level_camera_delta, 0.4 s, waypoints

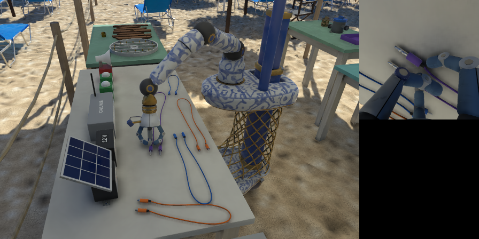R -119 720 901, 1 95 -31, -6 31 95, 32, tips 0 29 102, 19 11 133, -19 11 133. Base. Camera 735, 0 54 84, 100 -1 0

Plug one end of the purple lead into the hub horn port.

R499514498500500500499t500499499i500500499m500500499 B500500500
